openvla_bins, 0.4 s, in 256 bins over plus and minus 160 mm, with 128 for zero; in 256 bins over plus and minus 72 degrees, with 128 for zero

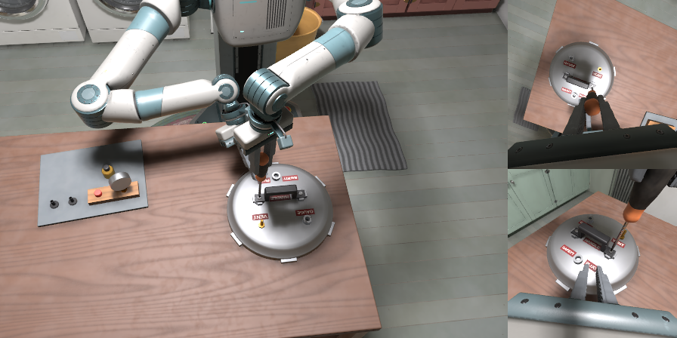R 15 12 1234, 35 86 36, -82 47 -32, 18. L 18 -11 1055, -2 53 85, -80 49 -33, 29. Base. Camera 1109, 3 -53 -85

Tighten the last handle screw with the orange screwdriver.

128 128 128 128 128 128 36 128 128 128 125 171 198 37 128 128 128
